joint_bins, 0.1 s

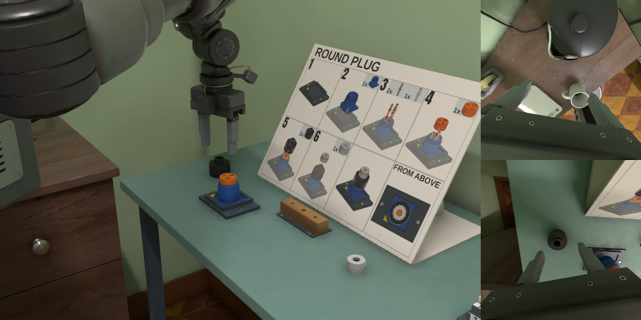R joints 99 2 -129 55 -62 29 -17, 656 -142 72, -1 0 -100, -27 -96 0, 64. L joints -25 138 23 118 -58 31 147, 436 412 276, 0 0 -100, 0 -100 0, 110. Torso joints 688. Base. Camera -327 -656 502, 83 39 -39, 42 -91 -2

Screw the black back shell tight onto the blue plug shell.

125 127 132 122 124 127 121 149 128 128 128 128 128 128 128 255 128 128 128 128
